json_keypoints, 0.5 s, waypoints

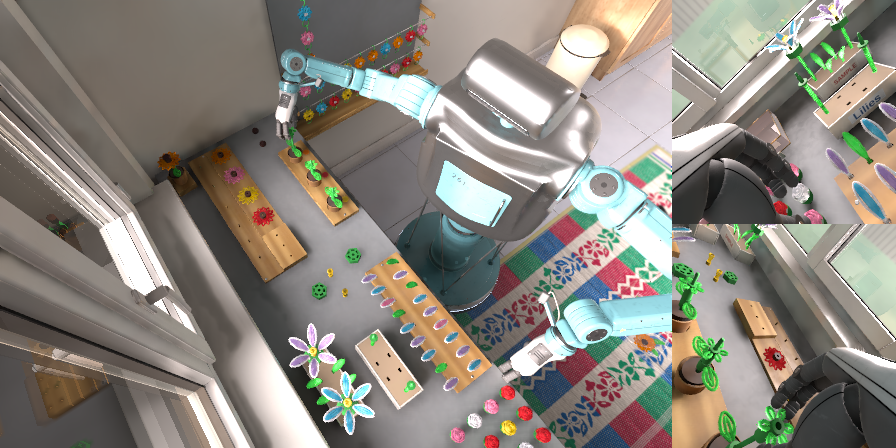R 231 -608 171, 0 0 -100, 97 22 0, 35, tips 15 21 124, 24 71 125, 7 71 125. L 471 312 202, 0 0 -100, -97 25 0, 28, tips 15 -25 124, 24 -68 126, 6 -68 125. Base. Camera 841 111 1248, -35 -31 -88, -62 79 -3
{"right": {"points": [230.6, -608.9, 290.8, 203.8, -614.5, 170.8, 257.2, -602.2, 170.8], "thumb": [15.3, 21.3, 124.1], "index": [24.0, 71.2, 125.0], "middle": [6.6, 71.1, 125.0]}, "left": {"points": [470.6, 311.8, 322.4, 447.4, 317.5, 202.4, 493.7, 305.7, 202.4], "thumb": [15.1, -25.4, 124.5], "index": [23.8, -68.0, 125.6], "middle": [6.3, -68.5, 125.3]}, "base": [0.0, 0.0, 0.000]}

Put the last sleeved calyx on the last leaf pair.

{"right": {"points": [229.0, -608.4, 276.9, 209.3, -612.3, 156.9, 248.6, -603.6, 156.9], "thumb": [15.3, 27.0, 123.5], "index": [23.7, 68.8, 124.5], "middle": [6.6, 68.5, 124.4]}, "left": {"points": [470.8, 311.5, 322.4, 447.7, 317.2, 202.4, 493.8, 305.4, 202.4], "thumb": [15.1, -24.9, 124.6], "index": [23.7, -68.1, 125.5], "middle": [6.3, -68.3, 125.2]}, "base": [-0.1, 0.1, 0.000]}
